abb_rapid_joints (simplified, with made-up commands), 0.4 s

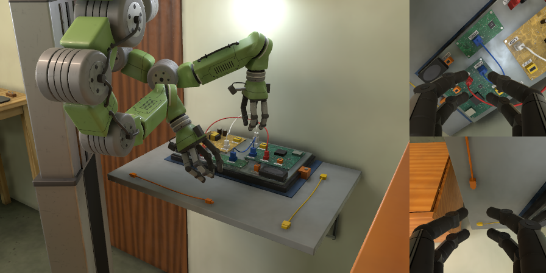R joints -70 -58 77 76 9 -131 57, 293 -48 96, 51 -36 -78, 58 82 0, 26, tips 19 -21 147, 18 21 147, -18 22 147, -18 -21 146. L joints -6 -30 84 61 65 -154 -5, 442 161 165, -1 0 -100, -24 97 0, 27, tips 18 22 146, 18 -22 147, -18 -21 146, -18 21 146. Torso joints 831. Base. Camera 257 -1045 618, 2 92 -38, 100 -2 0
T_ROB_R: MoveAbsJ [-70.4,-58.2,77.4,76.0,9.5,-130.6,56.8], v10, fine, tool0;
T_ROB_R: g_MoveTo 26.2;
T_ROB_R: Set_thumb [18.7,-21.2,146.5];
T_ROB_R: Set_index [18.4,21.0,146.5];
T_ROB_R: Set_middle [-18.4,21.7,146.9];
T_ROB_R: Set_ring [-18.4,-20.9,146.2];
T_ROB_L: MoveAbsJ [-5.7,-30.4,84.2,60.9,65.1,-153.8,-5.3], v10, fine, tool0;
T_ROB_L: g_MoveTo 27.5;
T_ROB_L: Set_thumb [18.1,21.7,146.4];
T_ROB_L: Set_index [18.4,-21.8,146.6];
T_ROB_L: Set_middle [-18.4,-21.1,146.2];
T_ROB_L: Set_ring [-18.4,21.3,146.3];
Set_torso [831.1];
Set_base [0.0,0.0,0.0];

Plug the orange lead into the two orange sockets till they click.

T_ROB_R: MoveAbsJ [-72.6,-57.8,75.5,74.3,9.2,-128.6,59.4], v60, fine, tool0;
T_ROB_R: g_MoveTo 25.9;
T_ROB_R: Set_thumb [18.7,-20.9,146.1];
T_ROB_R: Set_index [18.4,20.6,146.1];
T_ROB_R: Set_middle [-18.4,21.1,146.0];
T_ROB_R: Set_ring [-18.4,-21.0,146.2];
T_ROB_L: MoveAbsJ [-7.4,-28.8,83.1,60.4,64.2,-152.8,-18.5], v40, fine, tool0;
T_ROB_L: g_MoveTo 27.8;
T_ROB_L: Set_index [18.4,-21.7,146.6];
T_ROB_L: Set_middle [-18.4,-21.2,146.1];
T_ROB_L: Set_ring [-18.4,21.6,146.4];
Set_base [0.0,-0.2,0.0];
